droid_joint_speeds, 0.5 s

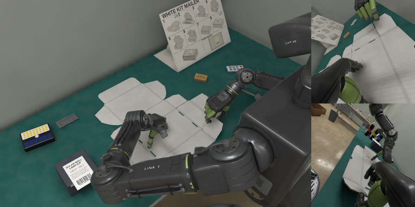R joints 7 44 -25 119 80 -65 -48, 327 -117 51, 3 23 -97, 14 96 24, 23, tips 16 20 106, 17 73 108, 6 44 74, -10 40 66, -21 39 59. L joints 58 43 -83 96 84 -42 -31, 443 86 15, 1 -3 -100, -26 97 -3, 96, tips 16 11 123, 21 -106 124, 4 -108 125, -13 -107 122, -28 -104 102. Torso joints 428. Base. Camera -130 599 989, 53 -46 -71, -66 -75 0

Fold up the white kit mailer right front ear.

[-0.19, 0.11, 0.15, -0.20, 0.29, 0.10, -0.44, 0.78, 0.001, -0.002, 0.002, 0.000, 0.000, 0.000, 0.000, 0.000, 0.000, 0.000, 0.000, 0.000, 0.000, 0.000, 0.000, 0.00, 0.00, 0.00, 0.00, 0.00, 0.00, 0.00, 0.08, -0.001, 0.002, 0.000, 0.000, 0.000, 0.000, 0.001, 0.002, -0.002, 0.000, 0.000, 0.000, 0.000, 0.000, 0.000, 0.000, 0.000, 0.000, 0.000]
